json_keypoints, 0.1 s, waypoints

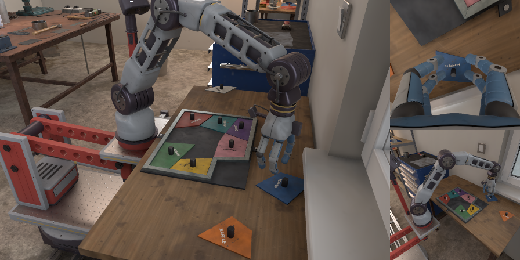R 864 -290 862, -1 1 -100, 41 91 1, 40, tips 18 -28 147, 18 28 147, -18 28 146, -18 -28 146. Base. Camera 838 -994 1352, -23 83 -50, 97 26 0
{"arm": {"points": [865.3, -291.3, 981.9, 852.1, -317.7, 861.8, 876.6, -262.5, 862.1], "thumb": [18.4, -28.2, 146.7], "index": [18.4, 28.2, 146.6], "middle": [-18.4, 27.6, 146.2], "ring": [-18.4, -27.7, 146.4]}, "base": [0.0, 0.0, 0.000]}

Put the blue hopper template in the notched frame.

{"arm": {"points": [879.8, -303.0, 974.9, 865.3, -330.1, 855.0, 893.0, -275.4, 854.9], "thumb": [18.4, -28.9, 146.6], "index": [18.4, 28.5, 146.6], "middle": [-18.4, 27.2, 146.2], "ring": [-18.4, -27.9, 146.3]}, "base": [0.0, 0.6, 0.000]}
